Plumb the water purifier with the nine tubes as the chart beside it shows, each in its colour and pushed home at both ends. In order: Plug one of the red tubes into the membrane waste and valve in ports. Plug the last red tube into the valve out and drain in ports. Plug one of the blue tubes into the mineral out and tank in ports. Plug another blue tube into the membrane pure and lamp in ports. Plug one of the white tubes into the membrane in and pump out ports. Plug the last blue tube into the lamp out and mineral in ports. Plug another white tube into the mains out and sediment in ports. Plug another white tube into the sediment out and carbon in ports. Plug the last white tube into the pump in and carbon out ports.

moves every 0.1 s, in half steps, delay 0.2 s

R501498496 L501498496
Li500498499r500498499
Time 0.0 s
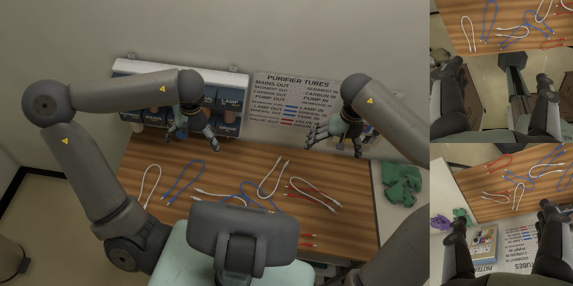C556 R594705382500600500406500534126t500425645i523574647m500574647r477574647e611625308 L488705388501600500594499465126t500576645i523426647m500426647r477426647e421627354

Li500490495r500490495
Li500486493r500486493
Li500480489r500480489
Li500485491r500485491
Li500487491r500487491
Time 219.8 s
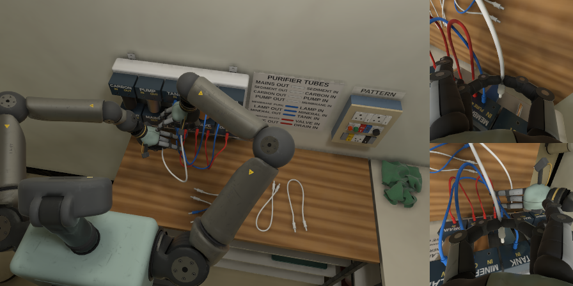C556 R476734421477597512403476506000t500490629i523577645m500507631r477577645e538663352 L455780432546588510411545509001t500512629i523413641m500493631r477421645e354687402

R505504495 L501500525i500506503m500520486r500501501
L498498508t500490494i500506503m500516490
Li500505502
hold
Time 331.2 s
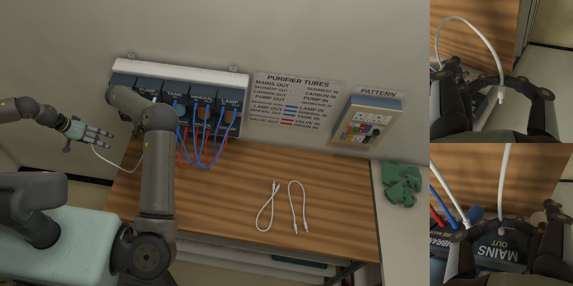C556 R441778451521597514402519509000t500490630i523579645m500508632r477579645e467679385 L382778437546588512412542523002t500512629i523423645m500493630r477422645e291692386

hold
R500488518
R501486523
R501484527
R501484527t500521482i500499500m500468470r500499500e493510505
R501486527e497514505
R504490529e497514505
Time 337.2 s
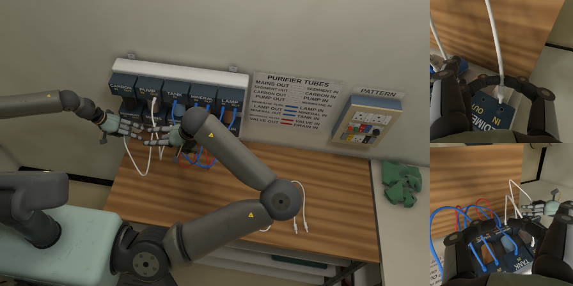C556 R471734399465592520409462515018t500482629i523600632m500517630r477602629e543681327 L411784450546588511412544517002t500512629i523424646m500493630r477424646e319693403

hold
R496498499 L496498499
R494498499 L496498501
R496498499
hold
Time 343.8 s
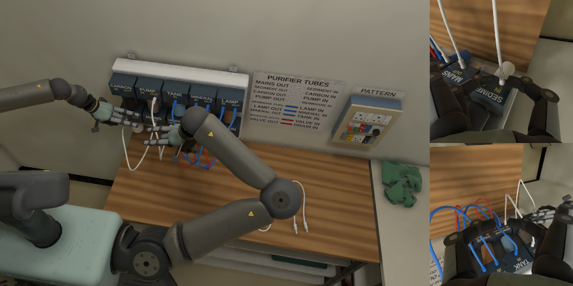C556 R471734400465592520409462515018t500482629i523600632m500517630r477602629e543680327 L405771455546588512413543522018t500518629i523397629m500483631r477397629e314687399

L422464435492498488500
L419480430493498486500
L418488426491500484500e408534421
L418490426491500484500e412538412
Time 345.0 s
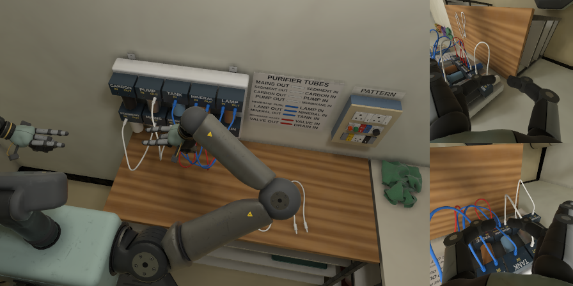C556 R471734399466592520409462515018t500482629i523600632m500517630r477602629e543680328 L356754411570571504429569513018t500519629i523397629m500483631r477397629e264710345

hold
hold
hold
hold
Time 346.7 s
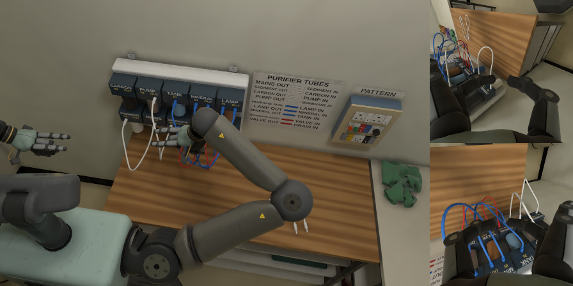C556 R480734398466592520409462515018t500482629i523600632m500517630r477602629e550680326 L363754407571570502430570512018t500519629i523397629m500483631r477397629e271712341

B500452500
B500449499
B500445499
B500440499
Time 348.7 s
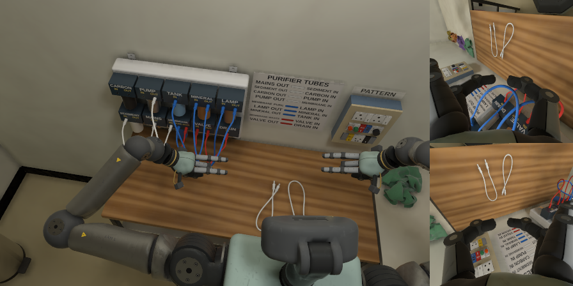C556 R617734374466592521409462516018t500482629i523600632m500517630r477602629e684680302 L500754385571571501430570513018t500519629i523397629m500483631r477397629e405712320

B500458500
B500464500
B500469499
B500476499
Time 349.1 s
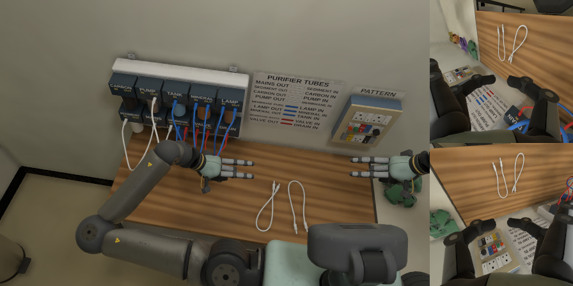C556 R637734370466592521409462516018t500482629i523600632m500517630r477602629e705680298 L520753382571571501430570513018t500519629i523397629m500483631r477397629e426712317

B500482500
B500488500
B500494500
hold
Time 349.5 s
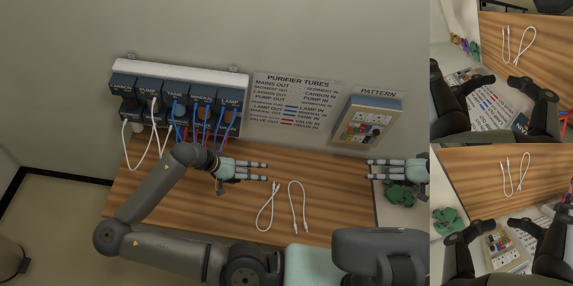C556 R647734369466592521409462516018t500482629i523600632m500517630r477602629e716680296 L530753380571571501430570513018t500519629i523397629m500483631r477397629e438712315

hold
L505502497502508498500
L517504497506518499500
L529508498511528498500
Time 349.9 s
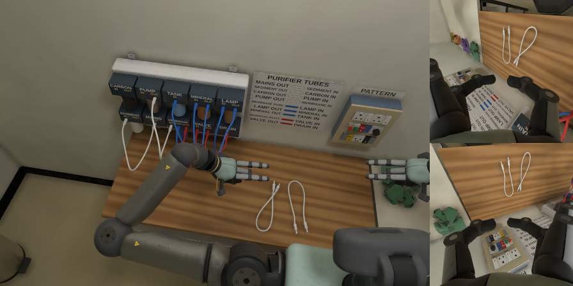C556 R647734369466592521409462517018t500482629i523600632m500517630r477602629e718680296 L530754380571570501430570514018t500519629i523397629m500483631r477397629e439712315

L533510497511534498500
L533510499511534498500
L531512496513534497500
L531512496513534497500
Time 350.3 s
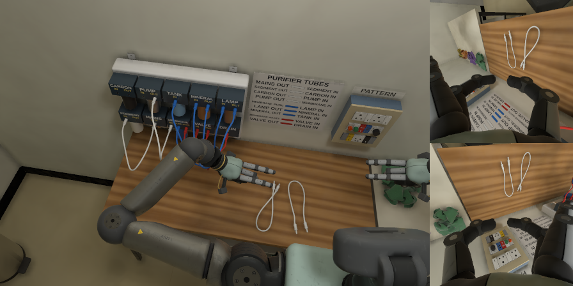C556 R647734369466592521409462517018t500482629i523600632m500517630r477602629e718680296 L536756380571570490436569533018t500519629i523397629m500483631r477397629e441707322

L531512496513534499500
L533512499513534499500
L533514497511534496500e534472552
L533516497511534496500e534468550
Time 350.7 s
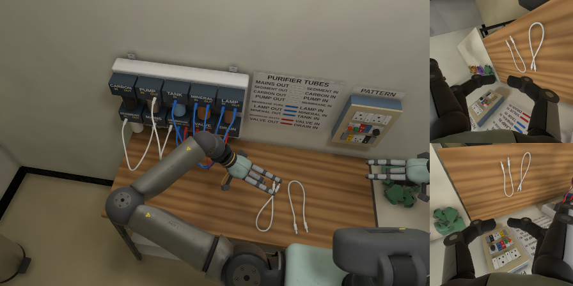C556 R647734369466592521409462517018t500482629i523600632m500517630r477602629e718680296 L543759380568570479449566555018t500519629i523397629m500483631r477397629e446702332

L531516496513534499500e538474551
L531516496513534499500e540478551
L533518497513534497500
L533518499513534497500
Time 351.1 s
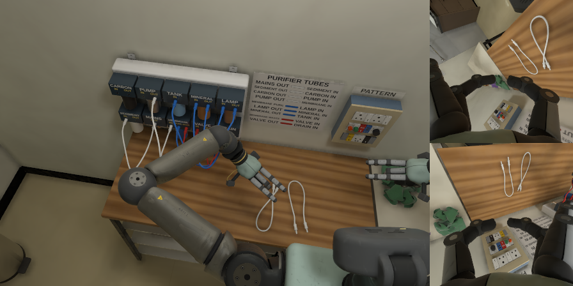C556 R647734369466592521409462517018t500482629i523600632m500517630r477602629e718680296 L550763379562571468467561572018t500519629i523397629m500483631r477397629e453696343

L533520497513534499500
L533520497513534499500
L531522496511534498500
L531522496511534496500
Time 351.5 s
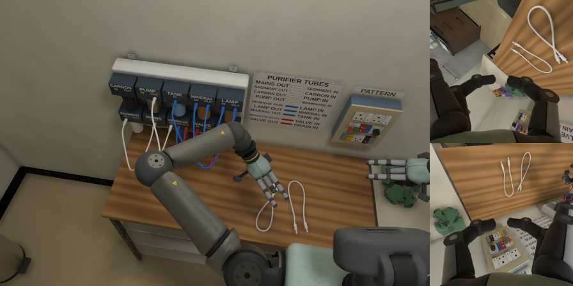C556 R647734369466592521409462517018t500482629i523600632m500517630r477602629e718680296 L558767379554574459489554584018t500519629i523397629m500483631r477397629e463691354

L531522496513532497500
L531524496513534499500e564482538
L531524496513534499500e568480535
L533524497513534497500
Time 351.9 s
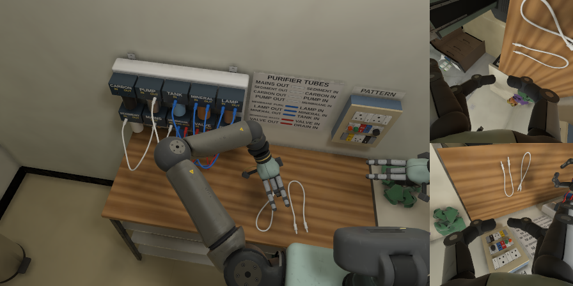C556 R648734369466592521409462517018t500482629i523600632m500517630r477602629e718680296 L565773379544577453513546588018t500519629i523397629m500483631r477397629e475689363

L534526495513534497500
L532528494513534499500
L531528496513534499500
L531530496513534497500
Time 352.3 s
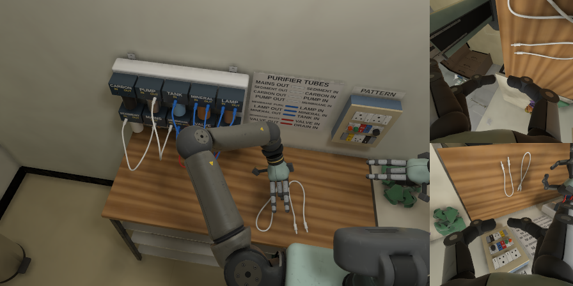C556 R648734369466592521409462517018t500482629i523600632m500517630r477602629e718680296 L572779378532581450537538585018t500519629i523397629m500483631r477397629e490685370

L531530496513534497500
L531530496513534499500e568508518
L531532496513534497500e566514516
L532534494511532496500
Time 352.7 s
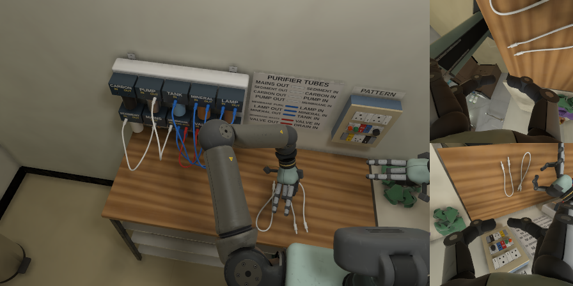C556 R648734369466592521409462517018t500482629i523600632m500517630r477602629e718680296 L579786378520585451559529575018t500519629i523397629m500483631r477397629e505684375

L532534494513532499500
L529534496513534499500
L529534496513534497500
L529536496513534497500e558520504
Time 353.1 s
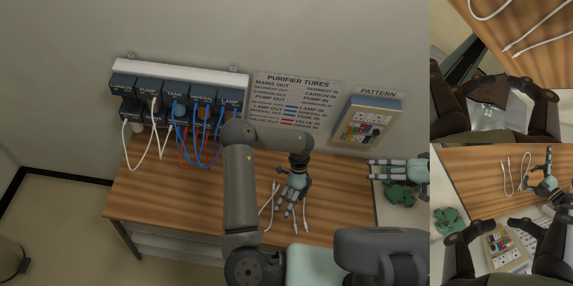C556 R648734369466592521409462517018t500482629i523600632m500517630r477602629e718680296 L586794378509589455577522560018t500519629i523397629m500483631r477397629e519686378

L530538494513534497500e561526503
L532540494513534497500e564518497
L529538496513534497500e565518493
L529538496513534497500e556528495
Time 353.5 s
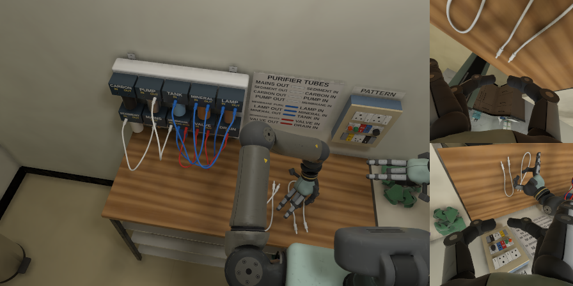C556 R648734369466592521409462517018t500482629i523600632m500517630r477602629e718680296 L594802377500593463591516539018t500519629i523397629m500483631r477397629e533690378

L529538496513532499500e552532495
L522532494511526498500e544522493
L513520495507518497500
L505508497
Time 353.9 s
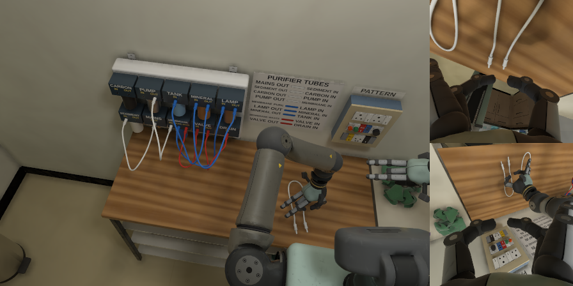C556 R648734368466592521409462517018t500482629i523600632m500517630r477602629e718680296 L600811377493596472598512516018t500519629i523397629m500483631r477397629e546695377

L500502498502502500500
hold
hold
L498498500
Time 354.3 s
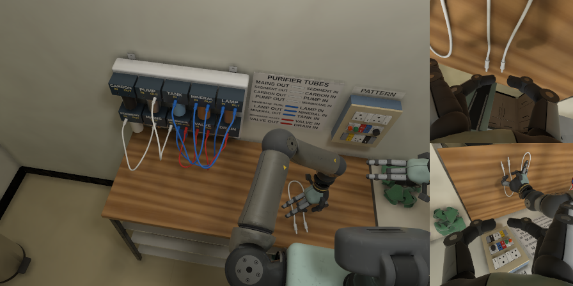C556 R648734369466592521409462517018t500482629i523600632m500517630r477602629e718680296 L602813377492596474599511511018t500519629i523397629m500483631r477397629e550696376

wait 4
L496500497
hold
hold
hold
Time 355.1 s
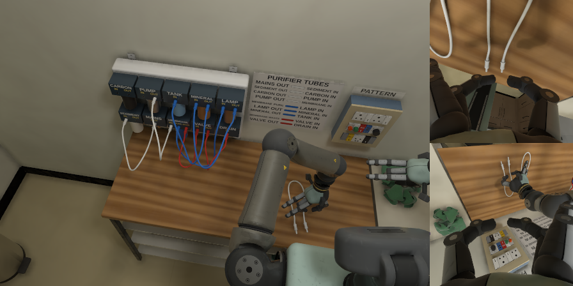C556 R648734369466592521409462517018t500482629i523600632m500517630r477602629e718680296 L602813377492596474599511511018t500519629i523397629m500483631r477397629e550696376

L497512493500500498500
L497526487e494530507
L494540480500502498500e496546507
L494546478e501548504
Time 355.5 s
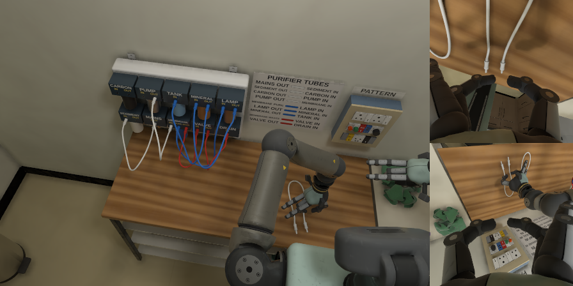C556 R648734368466592521409462517018t500482629i523600632m500517630r477602629e718680296 L602815376492596475599511511018t500519629i523397629m500483631r477397629e550697376

L494538480
L495526485
L497512493
L498504498500502500500
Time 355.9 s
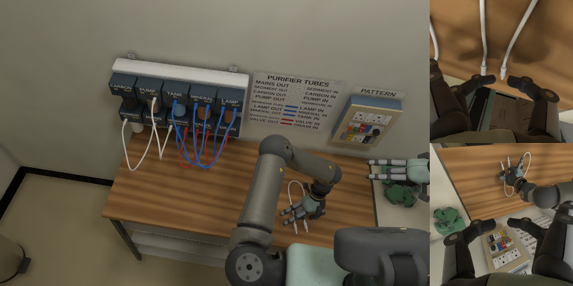C556 R648734369466592521409462517018t500482629i523600632m500517630r477602629e718681296 L601824372493596475599510510018t500519629i523397629m500483631r477397629e549705378

hold
hold
L496512497502500500500e502518500
L498524498e500538502
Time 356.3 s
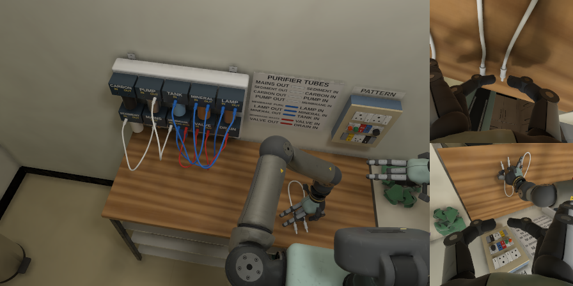C556 R648734369466592521409462517018t500482629i523600632m500517630r477602629e718681296 L601826372492596475599510509018t500519629i523397629m500483631r477397629e550707377

L498528498
L498526500
L498522498
L498516498
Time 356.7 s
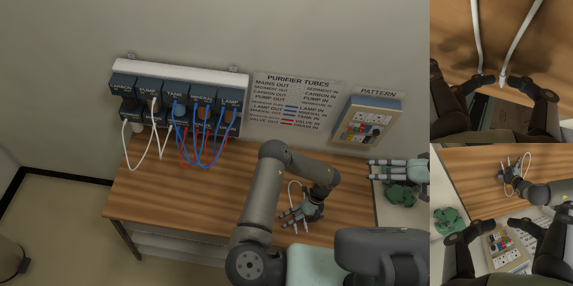C556 R648734369466592521409462517018t500482629i523600632m500517630r477602629e718680296 L601831372492597475599511509018t500519629i523397629m500483631r477397629e549712378

hold
hold
hold
Lt500497501m500504500
Lt500496501m500505500
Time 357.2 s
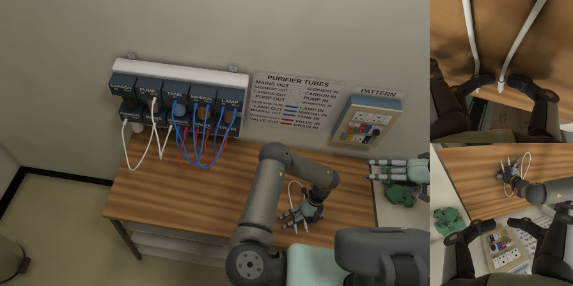C556 R648734368466592521409462517018t500482629i523600632m500517630r477602629e718680296 L601833372492597475599510509017t500518628i523397629m500483631r477397629e550714377

Lt500496501m500505500
Lt500497501m500505500
Lt500497501m500505500
Lt500499499i500501501m500506496
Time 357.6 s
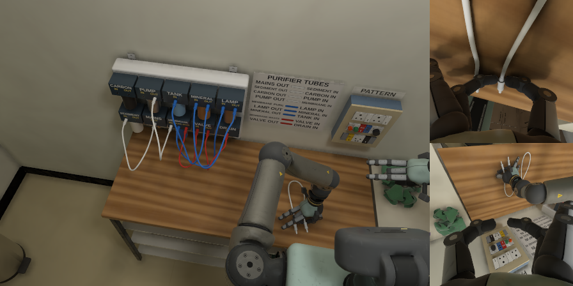C556 R648734369466592521409462517018t500482629i523600632m500517630r477602629e718680296 L601833372492597475599510509009t500514628i523397629m500487631r477397629e550714377

Lt500491494i500505504m500517488r500503503
Lt500484489i500506505m500526478r500506505
Lt500481487i500506505m500528476r500507506
Lt500485491i500506505m500523483r500506505
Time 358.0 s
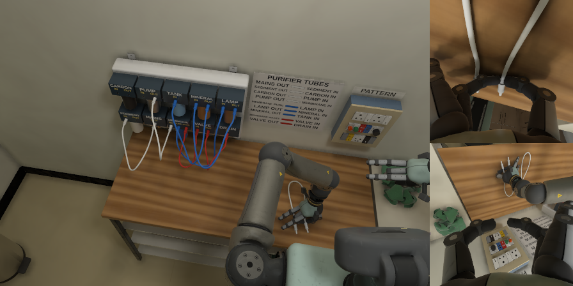C556 R648734369466592521409462517018t500482629i523600632m500517630r477602629e718680296 L601834372492597475599510509002t500513627i523400631m500492629r477399630e550715377

Lt500488494i500506505m500519488r500506505
Lt500492496i500507505m500515492r500507505
Lt500492496i500507505m500514492r500507505
Lt500490494m500518489
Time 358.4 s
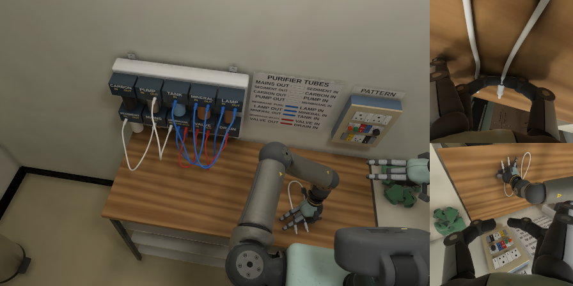C556 R648734369466592521409462517018t500482629i523600632m500517630r477602629e718680296 L601834372492597475599511509001t500511627i523406636m500492629r477406637e550715377

Lt500487492i500506504m500521486
Lt500485491i500504503m500523483r500501500
Lt500483489m500526480
Lt500482487m500528477
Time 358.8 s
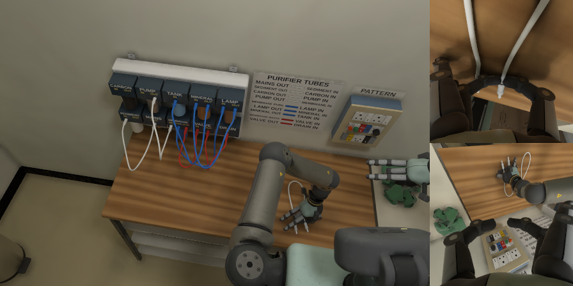C556 R648734369466592521409462517018t500482629i523600632m500517630r477602629e718680296 L601834372492597475599511509001t500512628i523408638m500493629r477412641e551714377

Lt500481486m500529475r500497498
hold
hold
R496504497495504503500t500496500m500503500 L498472500
